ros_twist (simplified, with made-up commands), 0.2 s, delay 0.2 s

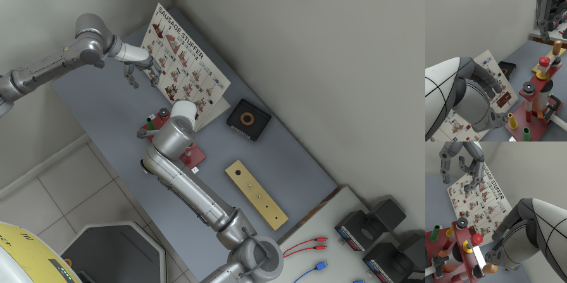R 587 50 353, 1 0 -100, 87 49 1, 13, tips 15 29 135, 17 70 137, 7 47 78, -11 44 69. L 623 238 312, -20 -28 -94, -82 57 0, 37, tips 14 -24 134, 26 -78 135, 7 -78 135, -11 -44 71. Base. Camera 324 -216 1340, 27 15 -95, 65 -76 7

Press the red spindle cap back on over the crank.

right_twist: {linear: {x: -0.044, y: -0.195, z: -0.004}, angular: {x: 0.00, y: 0.00, z: 0.00}}
right_gripper: {position: 0.039}
right_thumb: {thumb_x: 0.000, thumb_y: 0.000, thumb_z: 0.000}
right_index: {index_x: 0.000, index_y: 0.000, index_z: 0.000}
right_middle: {middle_x: 0.000, middle_y: 0.000, middle_z: 0.000}
right_ring: {ring_x: 0.000, ring_y: 0.000, ring_z: 0.000}
left_twist: {linear: {x: 0.000, y: -0.002, z: 0.000}, angular: {x: 0.00, y: 0.00, z: 0.00}}
left_gripper: {position: 0.038}
left_thumb: {thumb_x: 0.000, thumb_y: 0.000, thumb_z: 0.000}
left_index: {index_x: 0.000, index_y: 0.000, index_z: 0.000}
left_middle: {middle_x: 0.000, middle_y: 0.000, middle_z: 0.000}
left_ring: {ring_x: 0.000, ring_y: 0.000, ring_z: 0.000}
cmd_vel: {linear: {x: 0.000, y: 0.000}, angular: {z: 0.00}}
